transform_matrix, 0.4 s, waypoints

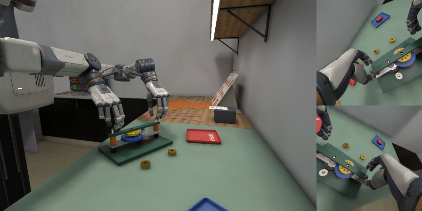R 514 -71 937, 3 5 -100, 84 -54 0, 35, tips 15 22 125, 24 72 126, 6 72 126, -10 40 66, -21 39 60. L 627 84 937, -3 -4 -100, -78 63 0, 35, tips 15 -22 124, 24 -71 126, 7 -72 125, -10 -40 67, -21 -39 60. Base. Camera 781 -603 1121, -20 96 -20, 98 20 0
right matrix: 0.541 0.840 0.032 0.514 0.839 -0.542 0.046 -0.071 0.056 0.001 -0.998 0.937; gripper: 0.035; thumb: 0.015 0.022 0.125; index: 0.024 0.072 0.126; middle: 0.006 0.072 0.126; ring: -0.010 0.040 0.066; little: -0.021 0.039 0.060
left matrix: -0.630 -0.776 -0.032 0.627 -0.775 0.630 -0.041 0.084 0.052 -0.001 -0.999 0.937; gripper: 0.035; thumb: 0.015 -0.022 0.124; index: 0.024 -0.071 0.126; middle: 0.007 -0.072 0.125; ring: -0.010 -0.040 0.067; little: -0.021 -0.039 0.060
base: 0.000 0.000 0.000

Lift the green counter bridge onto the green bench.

right matrix: 0.540 0.841 0.033 0.514 0.840 -0.541 0.047 -0.071 0.057 0.003 -0.998 0.909; gripper: 0.016; thumb: 0.015 0.031 0.125; index: 0.024 0.061 0.126; middle: 0.006 0.061 0.126; little: -0.021 0.039 0.059
left matrix: -0.629 -0.776 -0.032 0.627 -0.775 0.630 -0.041 0.084 0.052 -0.001 -0.999 0.909; gripper: 0.019; thumb: 0.015 -0.030 0.124; index: 0.024 -0.060 0.126; middle: 0.007 -0.064 0.125; ring: -0.010 -0.040 0.066; little: -0.021 -0.040 0.059
base: -0.001 0.000 0.000
